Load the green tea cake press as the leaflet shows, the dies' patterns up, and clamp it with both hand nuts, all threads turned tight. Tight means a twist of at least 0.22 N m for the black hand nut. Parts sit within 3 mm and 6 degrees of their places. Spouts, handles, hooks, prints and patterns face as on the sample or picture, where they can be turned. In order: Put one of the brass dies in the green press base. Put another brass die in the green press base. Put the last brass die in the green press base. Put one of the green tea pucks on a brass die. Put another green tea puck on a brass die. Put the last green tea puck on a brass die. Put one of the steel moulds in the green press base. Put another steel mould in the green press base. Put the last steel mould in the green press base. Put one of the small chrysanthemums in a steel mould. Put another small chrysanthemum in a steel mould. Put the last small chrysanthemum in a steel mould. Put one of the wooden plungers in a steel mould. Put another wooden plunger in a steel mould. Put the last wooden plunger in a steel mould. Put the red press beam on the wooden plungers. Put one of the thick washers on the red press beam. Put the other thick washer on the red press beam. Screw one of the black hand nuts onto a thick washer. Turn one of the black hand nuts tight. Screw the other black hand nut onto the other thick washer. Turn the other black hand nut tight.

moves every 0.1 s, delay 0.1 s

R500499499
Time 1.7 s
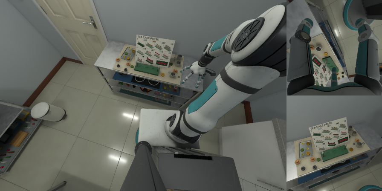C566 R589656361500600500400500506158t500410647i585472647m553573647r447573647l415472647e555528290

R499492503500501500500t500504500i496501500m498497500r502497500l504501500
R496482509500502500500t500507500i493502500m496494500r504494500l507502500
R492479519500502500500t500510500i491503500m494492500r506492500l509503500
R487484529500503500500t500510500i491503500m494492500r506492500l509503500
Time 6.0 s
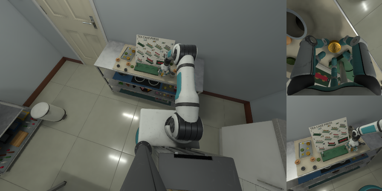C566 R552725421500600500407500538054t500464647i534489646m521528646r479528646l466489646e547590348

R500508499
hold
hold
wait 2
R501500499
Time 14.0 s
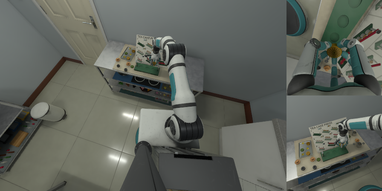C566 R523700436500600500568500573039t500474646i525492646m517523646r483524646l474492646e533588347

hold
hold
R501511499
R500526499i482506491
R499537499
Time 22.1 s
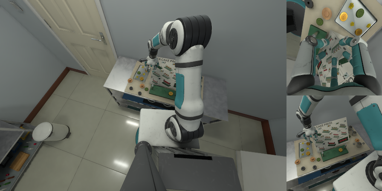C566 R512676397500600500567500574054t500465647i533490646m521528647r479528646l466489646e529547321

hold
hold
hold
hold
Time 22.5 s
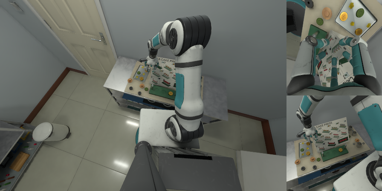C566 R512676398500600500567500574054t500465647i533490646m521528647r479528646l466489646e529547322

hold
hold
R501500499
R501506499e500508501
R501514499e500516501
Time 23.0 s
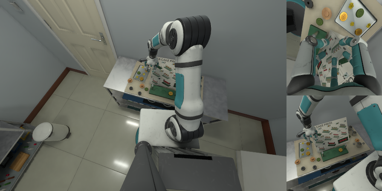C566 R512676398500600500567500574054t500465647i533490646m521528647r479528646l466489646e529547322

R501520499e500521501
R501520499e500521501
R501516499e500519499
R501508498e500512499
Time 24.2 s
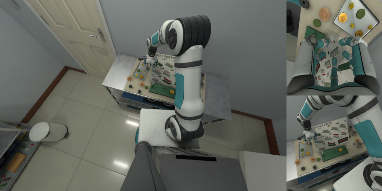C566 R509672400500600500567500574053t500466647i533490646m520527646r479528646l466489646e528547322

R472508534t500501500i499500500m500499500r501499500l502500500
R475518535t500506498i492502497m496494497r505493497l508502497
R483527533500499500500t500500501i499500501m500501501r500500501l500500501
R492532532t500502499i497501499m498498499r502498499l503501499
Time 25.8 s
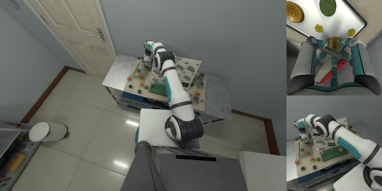C566 R505708438500600500565500576048t500468646i531490647m519526647r482526647l470490647e524600348

hold
hold
hold
R499511498
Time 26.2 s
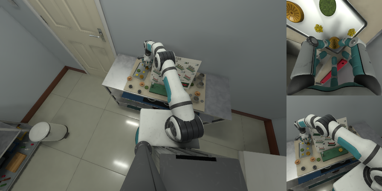C566 R505708438500600500565500576048t500468646i531490647m519526647r482526647l470490647e524600348

R497522497t500501500i498500500m499498500r501499500l501501500
R498524497t500505500i495501500m497496500r503496500l505502500
R500517499m497496500
R501509499500499501500t500505500i495502500m497496500r503496500l505501500
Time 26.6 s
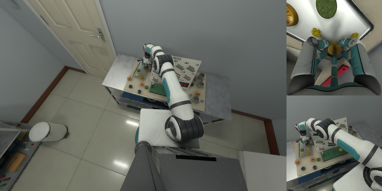C566 R504717437501600500565500576043t500470646i528491647m517524647r483524647l472491647e524606348

Rt500502500i500501500m500499500r499500500l501500500
R501501498t500506498i492503497m494492496r506492496l510503496
Rt500511495i483505492m489485491r511484491l518506491
R501500498500501500500t500516492i477507488m485480487r515479487l524508487
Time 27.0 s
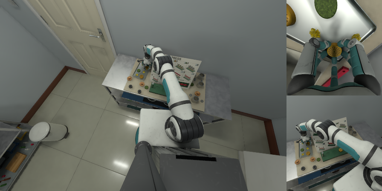C566 R504718438500600500564500576040t500473647i526491647m517523647r483524647l473491647e524609349

Rm486481488r514480488
hold
Rt500513494i481506490m487483490r512482490l520508489
R501497498t500515493i479507489m486481489r513480488l522509488
R500486498
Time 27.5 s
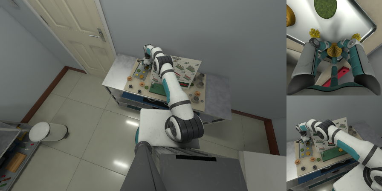C566 R504718437500600499565501576039t500473646i526492646m516522646r484523646l474491646e524609348

R499472497501501500500t500510495i485505493m490487492r509485492l516507492
R494461489501503500500t500511495i483505492m488485491r510483491l518507491
R488458479500505500500t500513493i481506490m487483489r512482489l520508489
R482459471500506500500t500515493i479507489m486482488r513480488l522509488
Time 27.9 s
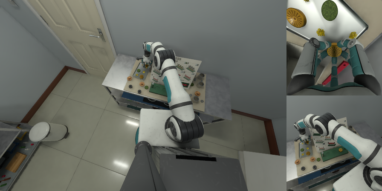C566 R502707434500600500567500574039t500473646i526491646m516522646r484523646l474491646e523597347

R480463466500507500500
R484466462499507500500
R491468459499507500500
R502471457500506500500
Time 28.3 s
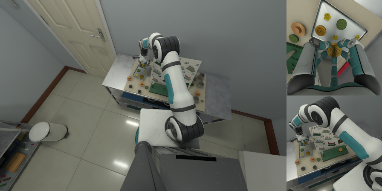C566 R495692420500600500574500567039t500473646i525491646m516522646r484523646l474491646e520574339

R513474456500506500500
R523479457499507500500
R529484458499507500500
R532489459499506500500
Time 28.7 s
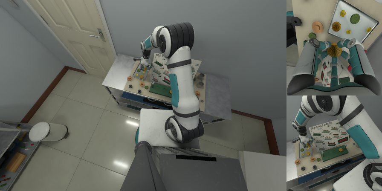C566 R503682399500600501581500558039t500473646i525491646m516522646r484523646l474491646e524551325

R533491459499506500500
R535494460499507500500
R536497460500507500500
R536501462500506500500
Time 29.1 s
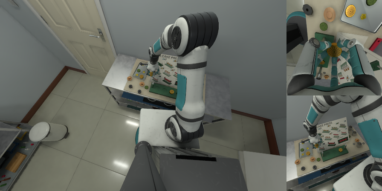C566 R515680385500600500586500551039t500473646i525491646m516522646r484523646l474491646e529543318

R534505464500506500500
R528511470499506500500m485483489r512479488l522510488
R521516477499505499500
R513517486500503499500
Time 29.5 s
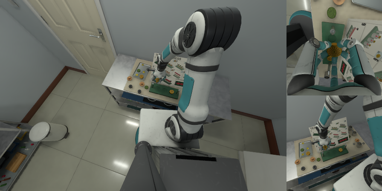C566 R528683371499600500590500543039t500473646i525492646m516522646r484523646l474491646e535538312

R506515493500502500500
R503508497
hold
R501499499
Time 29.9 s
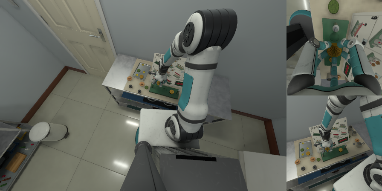C566 R530689368500600500591500541039t500473646i525492646m516522646r484523646l474491646e537540315

hold
hold
hold
Ri479506489l521511488
hold
hold
R501499499
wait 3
R500512499
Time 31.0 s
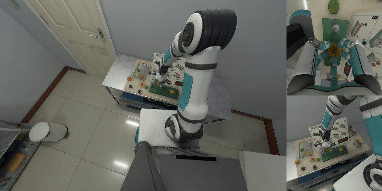C566 R530689368500600500591500541039t500473646i525492646m516522646r484523646l474492646e536540315

R500526499
R500537500
R500540499
R501536498
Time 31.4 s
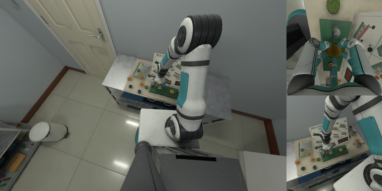C566 R530702368500600499591500541039t500473646i525492646m516522646r484523646l474492646e536546322

R501529498
R501520499
R501513499
R501505499
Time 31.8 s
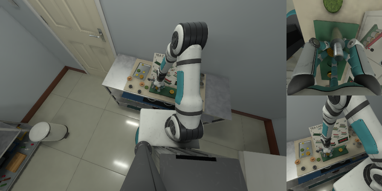C566 R530714368500600500591500541039t500473646i525492646m516522646r484523646l474492646e534556331

hold
hold
R501500499t500511495i484504492m489487492r509484491l517509491
R501499499500499500500t500504499i494502498m496495498r503494498l506503498
R501499499500500500500t500499500i501500500m500501500r500501500l499500500
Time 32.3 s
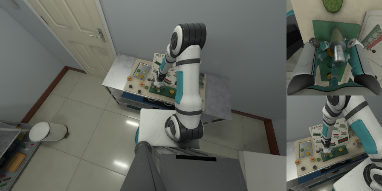C566 R530715368500600500591500541039t500473646i525491646m516522646r484523646l474492646e534557332

hold
Rm500501500r500501500
R501500499500499500500t500499500i501500500r499500500l499500500
Rt500497500i502499500m502502500r498502500l498499500
R500500499500501500500t500494500i506498500m503505500r497504500l495498500
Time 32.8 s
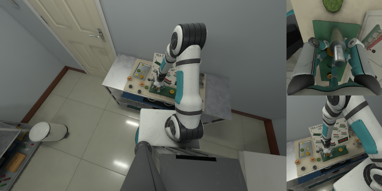C566 R530715368500600500591500541043t500471646i527491647m517524647r483525647l472491647e534557332

R500500499500501500500t500495500i507498500m504505500r496504500l494498500
R501497499501499500500t500497500i507498500m504505500r497504500l494498500
R502485499r497503500
R502470501500499500500t500499500i501500500m501501500r499501500l499500500
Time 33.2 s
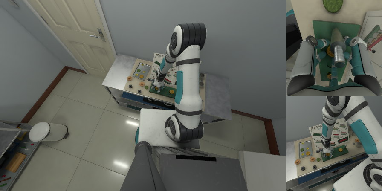C566 R530715368500600500591500541054t500466647i533489646m520528647r479528647l467489647e534557332

R505457504500498500500i499500500m500499500r500499500l501500500
R506450509500498500500r501499500
R501450516500498500500m499499500
R491456522499497500500
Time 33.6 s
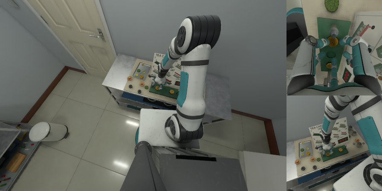C566 R532695371500600501590499544055t500465647i534489646m521529647r479529647l466489647e536543319

R476471527499497500500
R463487531500497500500
R456499531500497500500
R455506530500497501500
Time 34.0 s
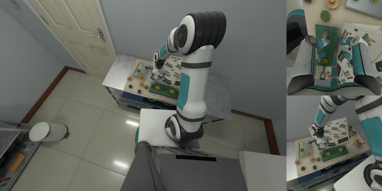C566 R519685384501600500588499548055t500465647i534489646m521529647r479529647l466489647e530545321

R457512529500497501500
R459517529501497501500
R463523529501497500500
R467528528501497500500
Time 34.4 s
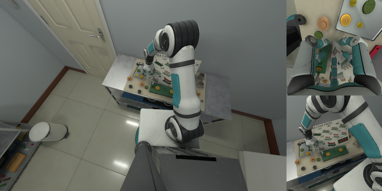C566 R503690395500600499586500551055t500465647i534489646m521529646r479529647l466489647e523554327

R474530523500498501500
R481528518501498501500
R489523511
R494517505501499501500
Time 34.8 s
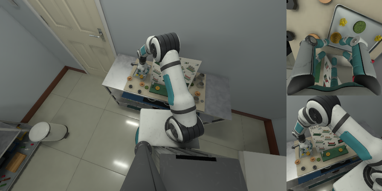C566 R491703405501600499584500554055t500465647i534489646m521529647r479529647l466489647e516570336

R498509502
hold
hold
R501499499
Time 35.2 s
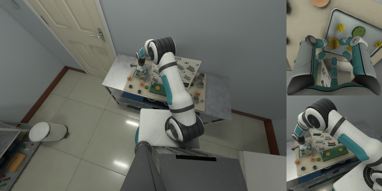C566 R489708407500600500583500555055t500465647i534489646m521529647r479529647l466489647e515575338

hold
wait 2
R500511498
R500523498t500502500i499501500m499499500r501499500l502501500
R500525498t500505500i496502500m497496500r503496500l505502500
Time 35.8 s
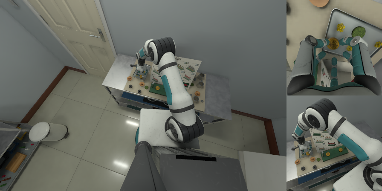C566 R489710407500600500584500555055t500465647i534489646m521529647r479529647l466489647e514576339

R501517499
R501509499500499500500t500505500i496501500m497496500r503496500l505502500
Rt500505500i495501500m497496500r503496500l501500500
Rt500499500m497496500r503496500
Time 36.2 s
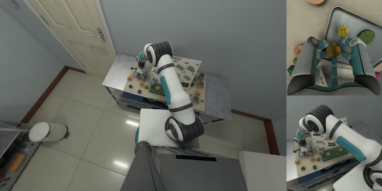C566 R489718407500600500583500555045t500469647i530491646m518525647r482525647l470490647e514582341

Rt500499500i495501500m497496500r500499500
Ri495502500m500500499
Rt500504499i496502498m497496498r504496498l505502498
R501498499500499500500t500510496i489504494m492489494r509488494l514505494
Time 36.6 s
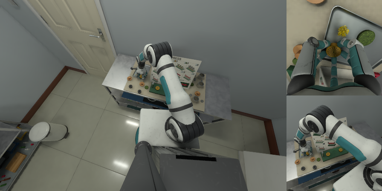C566 R489719407500600500583500556042t500470647i526491647m516522646r482524647l470490647e514582341

Rt500516493i481506489m488482490r514481489l521507490
Rt500516492i479507488m487481488r515480487l523507488
Rl522507489
Rm487483489r514481488
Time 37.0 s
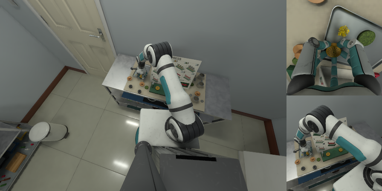C566 R489719407500600500583500556038t500472646i525491646m515520646r484522646l472491646e514582341

Rr513481488
Rl522506489
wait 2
R501484499
R502470497501498500500
R508460492501494500500
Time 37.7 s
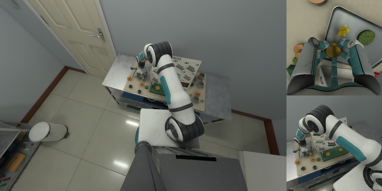C566 R489714407500600500582500557038t500472646i525491646m515521646r484522646l472491646e514577339

R516457485500491500500
R524459479499490500500
R530464474499489500500i481508490m486483489l522505489
R534470471500489500500
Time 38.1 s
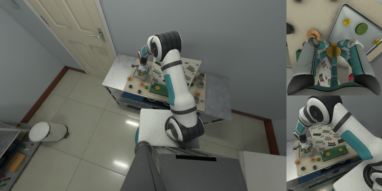C566 R496698400500600500574500567038t500472646i525491646m515521646r484522646l472491646e520560331

R536473470500489500500
R538476470499489500500
R538477470499490500500
R540480470499490499500
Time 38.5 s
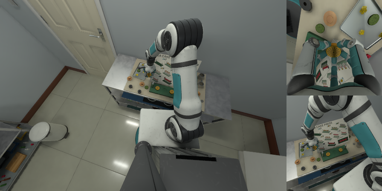C566 R510688390500600501563500577038t500472646i525492646m515521646r484522646l472491646e527549324

R541482471500489499500
R543485472500489500500
R544489471499489500500
R543497471499489499500
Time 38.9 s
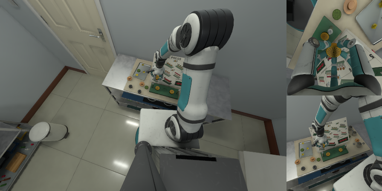C566 R527681378500600501550500586038t500472646i525492646m515521646r484522646l472491646e536539313

R540504472500490499500
R533512476500491500500
R525516481500493500500
R516517489500495499500
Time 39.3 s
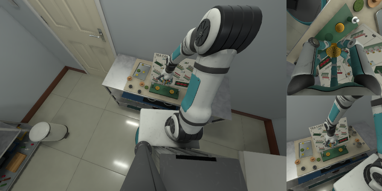C566 R543683367499600500537500593038t500472646i525492646m515521646r484522646l472491646e543536309

R508514494500496499500
R503508497
R501502498
R500499499500500500500i481506490m487482488r514481488l522506489
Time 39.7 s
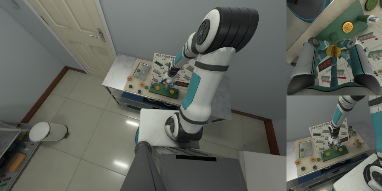C566 R548689363500600500531500595038t500472646i525492646m515521646r484522646l472491646e545538312

hold
hold
R501499499
hold
hold
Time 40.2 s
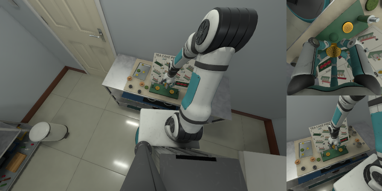C566 R548689363500600500531500595038t500472646i525492646m515520646r484522646l472491646e545538312

hold
hold
R501499499
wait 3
R501512499
R501527499
R501537499
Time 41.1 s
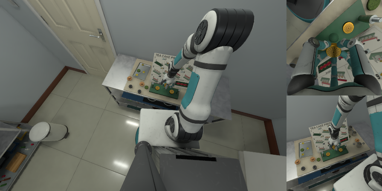C566 R548693363500600500531500595038t500472646i525492646m515520646r484522646l472491646e545539315

R501540499
R501536498i482507491r513480487l522505489
R501529498
R500520498
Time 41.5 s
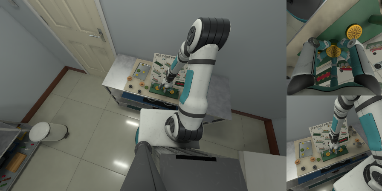C566 R548710363500600500531500595038t500472646i525492646m515520646r484522646l472491646e546550326

R500513499
R501505499
R501501498
hold
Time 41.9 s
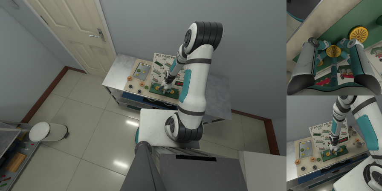C566 R548715363500600500531500595038t500472646i525492646m515520646r484521646l472490646e546555331

hold
R500499499500499500500t500508497i491503496m493491495r507490495l512503495
Rt500500499i499500500m500499500r500499500l501500500
Rt500499500i501500500m500501500r500501500l499500500
R501499499m500501500
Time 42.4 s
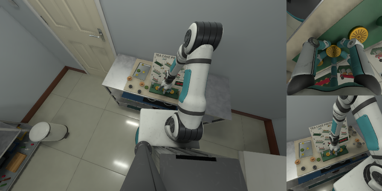C566 R548715363500600500530500595039t500471646i525491646m515521646r483522646l472490646e546555331

Rt500500499i501500500r500501500
Rt500499500m500500499r499501500l499500500
Rt500495500i505498500m503504500r497504500l496498500
Rt500493501i509497500m506508500r495507500l493498500
